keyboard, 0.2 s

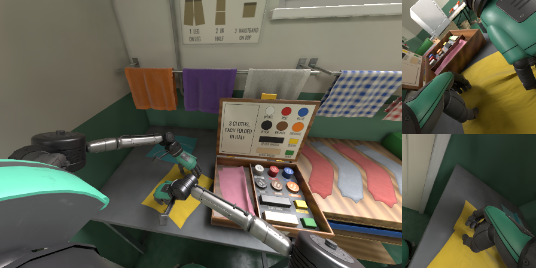R -159 579 264, -2 100 2, -91 -3 42, 22, tips 15 32 123, 21 69 125, 4 70 125, -13 65 122, -27 67 109. L -72 578 399, 2 100 -1, -90 3 42, 50, tips 15 -15 124, 21 -79 126, 4 -80 126, -12 -80 122, -27 -82 109. Base. Head 26 35. Camera 593, -1 62 79, 100 2 0

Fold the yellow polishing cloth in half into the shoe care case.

R> z14 thumb 1 -8 0 index 0 6 0 middle 0 4 0 ring 0 8 0 little 0 8 0 L> x14 thumb 1 -18 -2 index 0 5 -1 middle 0 2 -1 ring 0 4 0 little 0 4 0
